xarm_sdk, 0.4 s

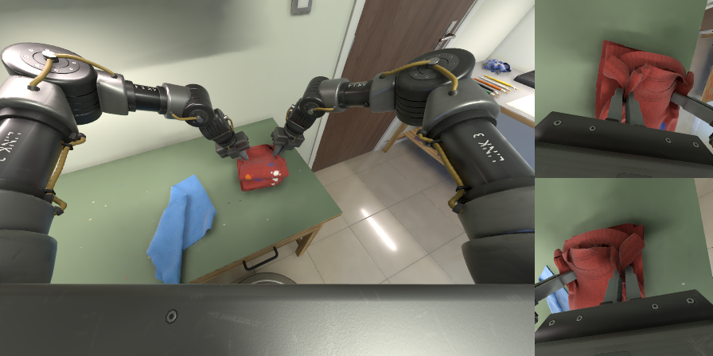R 626 -38 852, 7 37 -93, 23 -91 -35, 8. L 600 93 852, 20 -32 -93, 14 -93 35, 7. Base. Head 0 54. Camera 121 0 1383, 58 0 -81, 0 -100 0
right.set_servo_cartesian([625.8, -38.1, 852.0, -159.5, -8.3, 11.1])
right.set_gripper_position(61)
left.set_servo_cartesian([600.0, 93.2, 852.5, 159.6, -8.3, 11.5])
left.set_gripper_position(56)
base.move(0.0, 0.0, 0.0)
head.move(0.1, 54.5)

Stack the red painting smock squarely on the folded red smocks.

right.set_servo_cartesian([626.5, -45.2, 852.9, -159.9, -7.1, 11.3])
right.set_gripper_position(326)
left.set_servo_cartesian([598.5, 100.5, 853.0, 159.9, -6.9, 11.5])
left.set_gripper_position(328)
base.move(-0.1, 0.0, 0.0)
head.move(0.2, 54.4)
